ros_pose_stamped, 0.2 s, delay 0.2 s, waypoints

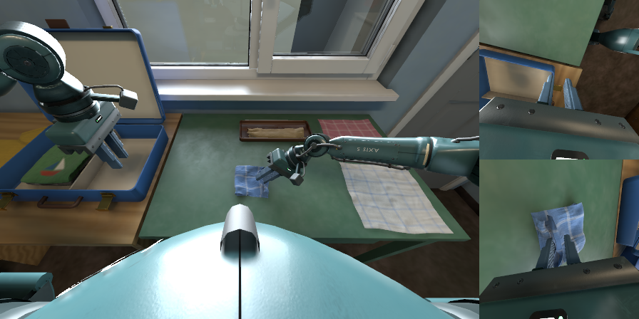R 434 -77 780, 0 64 -76, 0 76 64, 20. L 354 272 976, -1 -1 -100, -100 -1 1, 20. Base. Head 0 50. Camera 106 0 1266, 65 0 -76, 0 -100 0
right_pose: {position: {x: 0.4335, y: -0.0771, z: 0.7796}, orientation: {x: 0.001, y: -0.939, z: -0.343, w: 0.002}}
right_gripper: {position: 0.0205}
left_pose: {position: {x: 0.3540, y: 0.2721, z: 0.9762}, orientation: {x: 0.710, y: -0.704, z: -0.001, w: 0.005}}
left_gripper: {position: 0.0200}
base: {forward: 0.0000, left: 0.0000, turn_left: 0.000}
head: {pan: 0.001, tilt: 0.869}

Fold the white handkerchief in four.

right_pose: {position: {x: 0.4336, y: -0.1071, z: 0.7796}, orientation: {x: 0.002, y: -0.939, z: -0.343, w: 0.002}}
left_pose: {position: {x: 0.3536, y: 0.2727, z: 0.9760}, orientation: {x: 0.710, y: -0.704, z: 0.000, w: 0.003}}
base: {forward: 0.0000, left: -0.0004, turn_left: 0.000}
head: {pan: 0.007, tilt: 0.869}
